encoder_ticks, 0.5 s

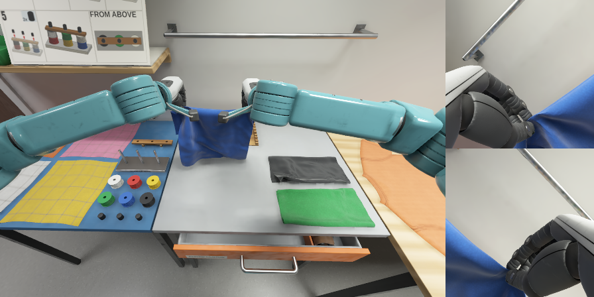R joints 96 27 -83 108 23 -84 81, 626 -71 1015, 47 0 -88, 88 -1 47, 0, tips 16 43 122, 21 55 125, 5 53 124. L joints 89 36 -73 112 23 -81 72, 629 124 1019, 47 -1 -88, -88 1 -47, 0, tips 16 -42 122, 21 -57 125, 4 -57 124. Torso joints 236. Base. Head 0 45. Camera 179 0 1292, 71 0 -71, 0 -100 0
3140,2358,1102,3277,2313,1092,2971,0,16,43,122,21,55,125,5,53,124,3057,2460,1213,3326,2306,1131,2864,0,16,-42,122,21,-57,125,4,-57,124,236,0,0,2048,2049,2559

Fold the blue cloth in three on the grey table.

3143,2374,1108,3372,2387,1009,3000,0,17,53,119,20,47,122,5,52,123,3057,2484,1214,3424,2376,1044,2889,0,16,-52,119,21,-49,122,4,-55,123,236,0,0,2048,2050,2559
